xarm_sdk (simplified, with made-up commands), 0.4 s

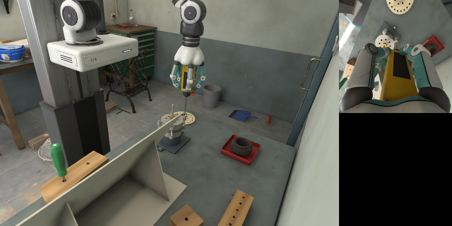R 498 98 1098, -1 0 -100, 95 -30 -1, 39, tips 0 -29 146, 26 -9 146, 16 22 146, -16 21 146, -26 -10 146. Base. Camera 851 -572 1408, -46 73 -50, 83 55 4
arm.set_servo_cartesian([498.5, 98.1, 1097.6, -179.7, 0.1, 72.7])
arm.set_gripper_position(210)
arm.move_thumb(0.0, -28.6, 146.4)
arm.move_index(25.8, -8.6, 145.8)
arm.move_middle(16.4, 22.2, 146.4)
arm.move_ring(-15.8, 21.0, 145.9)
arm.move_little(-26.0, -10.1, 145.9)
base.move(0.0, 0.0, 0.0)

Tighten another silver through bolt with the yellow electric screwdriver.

arm.set_servo_cartesian([468.6, 98.3, 1111.7, -179.7, 0.1, 73.1])
arm.set_gripper_position(129)
arm.move_thumb(0.0, 2.4, 127.4)
arm.move_index(-12.3, 3.5, 117.7)
arm.move_middle(-8.3, -11.8, 116.4)
arm.move_ring(8.5, -11.4, 116.0)
arm.move_little(12.0, 5.8, 117.8)
base.move(-0.1, 0.0, 0.0)
